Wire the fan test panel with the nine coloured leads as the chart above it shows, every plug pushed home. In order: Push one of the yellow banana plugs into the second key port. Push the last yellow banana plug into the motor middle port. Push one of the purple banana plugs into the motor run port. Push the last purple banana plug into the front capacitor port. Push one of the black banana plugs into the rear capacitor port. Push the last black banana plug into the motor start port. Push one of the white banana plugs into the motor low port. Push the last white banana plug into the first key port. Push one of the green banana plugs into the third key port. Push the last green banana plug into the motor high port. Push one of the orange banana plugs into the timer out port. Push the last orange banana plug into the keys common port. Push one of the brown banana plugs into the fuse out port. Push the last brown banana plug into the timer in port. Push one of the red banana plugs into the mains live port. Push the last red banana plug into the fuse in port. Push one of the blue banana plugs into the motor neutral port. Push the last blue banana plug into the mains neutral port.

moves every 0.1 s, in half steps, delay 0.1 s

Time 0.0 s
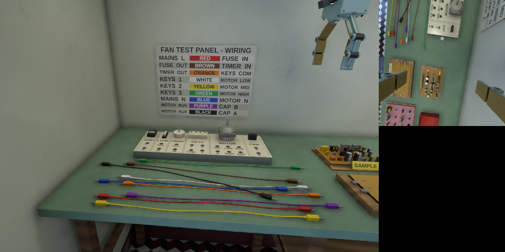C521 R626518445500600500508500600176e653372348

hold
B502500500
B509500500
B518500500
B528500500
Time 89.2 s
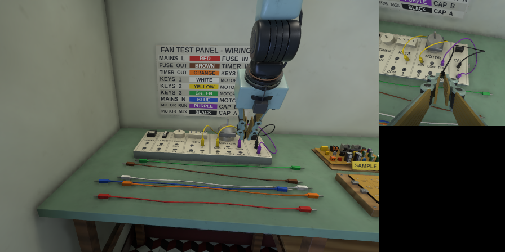C521 R548574415505586551600499492011e546383365

R501540523
R504522529
R505506531
R504500524
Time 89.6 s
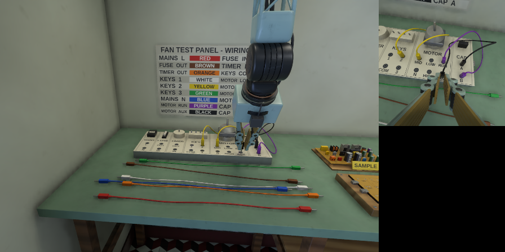C521 R548583419505586550600499492011e545392372

hold
R499498503
hold
hold
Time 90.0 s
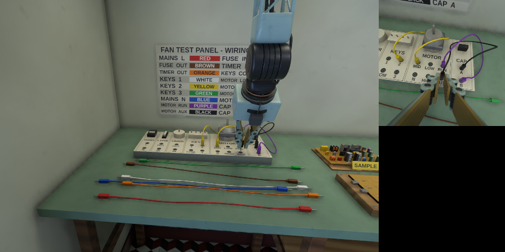C521 R549583422504586550600500492011e547392373

R500502500
R500506500
R498510501
R498514501
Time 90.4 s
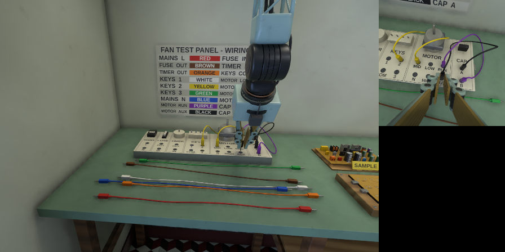C521 R548584422504586550600500492011e547393373

R500514500
R500514500
R500514500
hold
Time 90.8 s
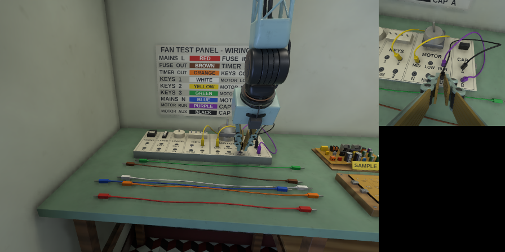C521 R548586422504586550600500492011e546395375

hold
R500504500
R500508500
R501514502
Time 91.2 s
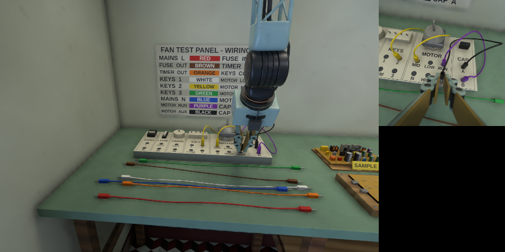C521 R548587422505586551600499492011e546396375

R501520502
R500524504
R500526504
R501522506
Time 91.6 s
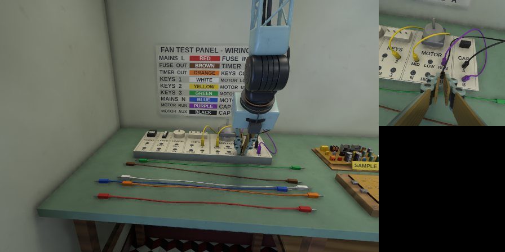C521 R548589422504586551600500492011e545398377

R501522506
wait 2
R501520506
R500514504
R499506503
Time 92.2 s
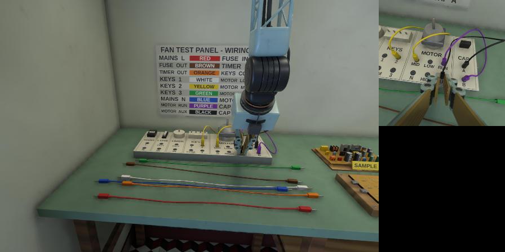C521 R548589422504585552600500492011e545399377

R501500502
R500498500
R500498500
hold
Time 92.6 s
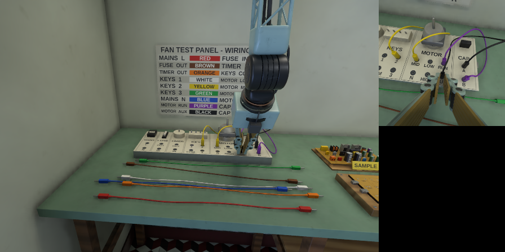C521 R548589422504586550600500492011e546398377

hold
R500498500498498501510
R500498500498498501509
R500498500500500500500
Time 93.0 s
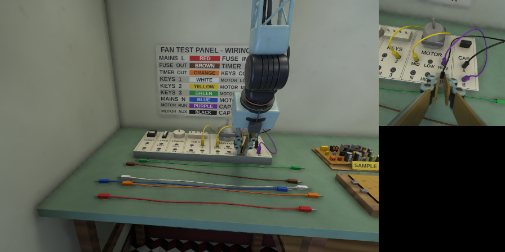C521 R549589422504587550600500493015e546398377

hold
R498492496
R499478487
R497454473
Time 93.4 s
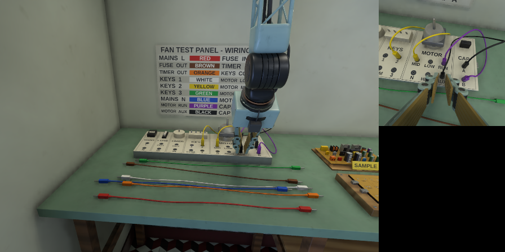C521 R548588422504586550600500492020e546397376

R496432460498498501500
R496422456493492503500
R495428459482482503500
R499442463475474502500
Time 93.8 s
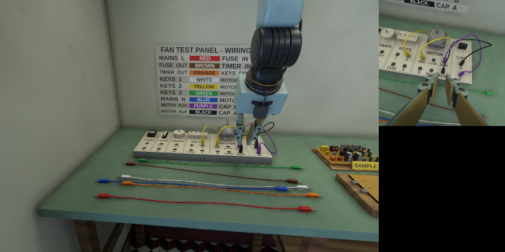C521 R548574414501588548600501496020e548384367

R504450463471470499500
R511464460471470497500
R516482461469472494500
R519496463470472491500
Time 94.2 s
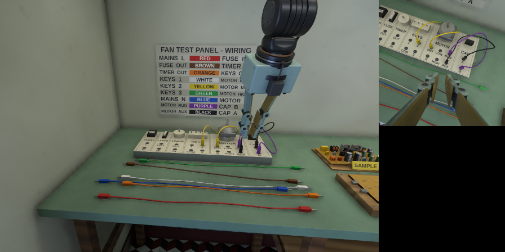C521 R549565406495595531599500516020e558370355

R522506465471472488500
R523512468472472486500
R522516471473472483500
R520518476475474482500
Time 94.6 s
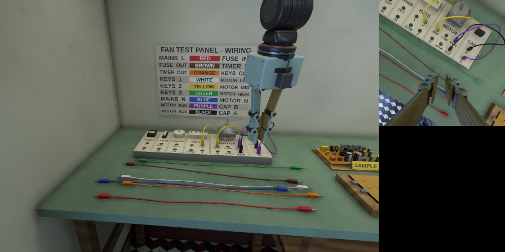C521 R553566399499599511593497536020e561369355

R521518478476474480500
R517518479476472480500
R515518480478472479500
R516518482480474478500
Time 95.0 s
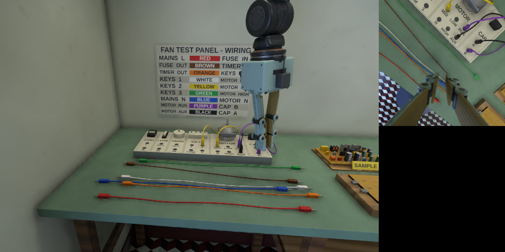C521 R557569394511599496583493555020e557373359

R516520482479474476500
R514520483481474476500
R513520486481474476500
R512520486480472474500
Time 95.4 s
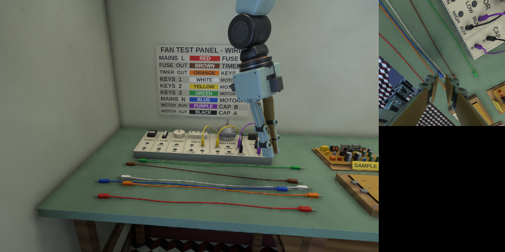C521 R561573390528595486570490571020e549381364

R512522486482472473500
R510524487482474473500
R510524487484474474500
R508526492484474474500
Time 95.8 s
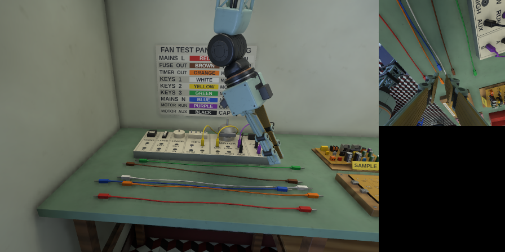C521 R563577388547586481553490584020e538391369

R507524491484474472500
R508526492484474472500
R508528492484474472500
R506528493486472471500
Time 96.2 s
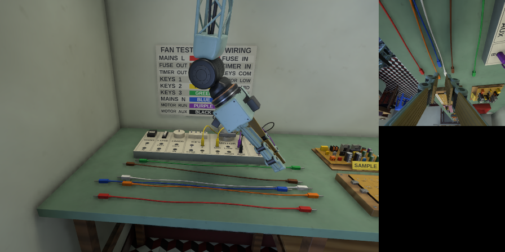C521 R565583386565573481535492593020e525405374

R505528496486472471500
R503530497486474471500
R504532498486474471500
R502532499490478476500
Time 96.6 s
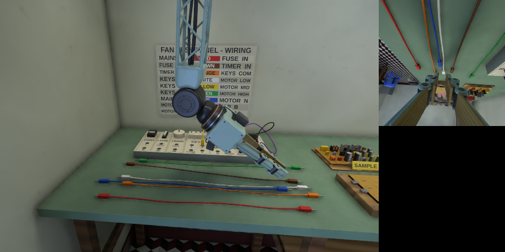C521 R566588386581557488517498599020e510422376

R502532499
R502526499
R502514499500498500500
hold
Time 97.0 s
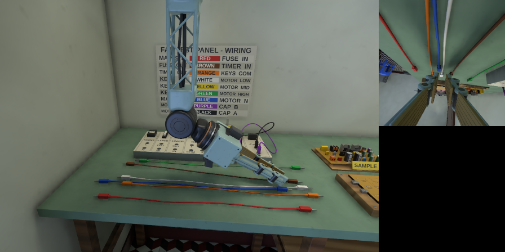C521 R567594386586550492509500600020e502435378

hold
hold
R516500497
R533500497
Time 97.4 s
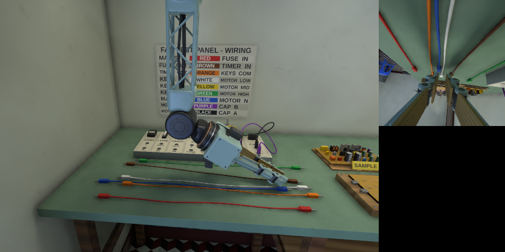C521 R567594385586550493508500600020e502435378

R555500496
R563500495500498500500
R560510494
R548520495500498500500
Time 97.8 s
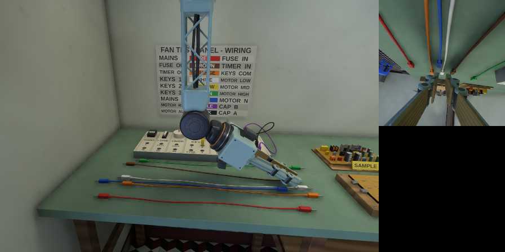C521 R578595385586550493508500600020e509435381

R527522497
R511518500
R500512500
R500510500
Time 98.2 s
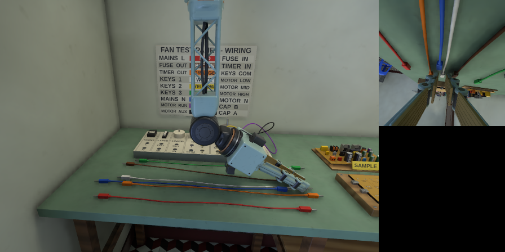C521 R583599384587550494507500600020e513438385

hold
hold
hold
R500502500501500502490
R500502500501500502490
